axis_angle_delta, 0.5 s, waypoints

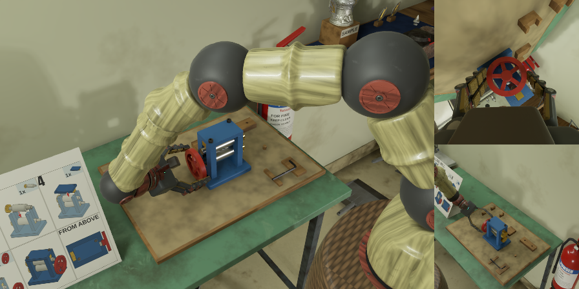R 619 36 85, 13 -88 -45, 83 -15 54, 95. Base. Camera -43 548 880, 56 -51 -65, -69 -73 -2

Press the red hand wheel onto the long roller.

position: -0.1 -0.6 0.1; rotation: -1.00 0.03 0.10 0.5; gripper: 8.6
base: 0.0 0.0 0.0
